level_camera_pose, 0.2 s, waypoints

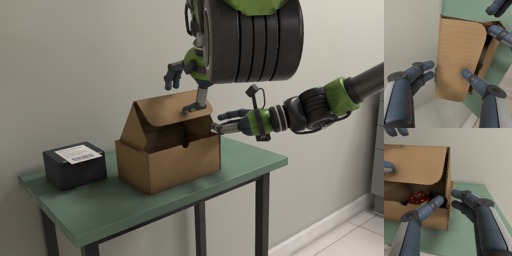R 61 259 920, -71 20 67, 66 -12 74, 14, tips 0 -17 146, 12 15 147, -12 13 146. L -34 177 878, -46 67 58, 45 74 -50, 51, tips 0 34 146, 12 -34 146, -12 -34 146. Base. Camera 387, -1 28 96, 100 4 0
R515565480429520567566488574014t500500500i500500500m500500500 L491544469454567558545574450051t500500500i500500500m500500500 B500500500

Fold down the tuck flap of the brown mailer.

R520565482432528567567488573016m500502501 L491544469454567558545574450052
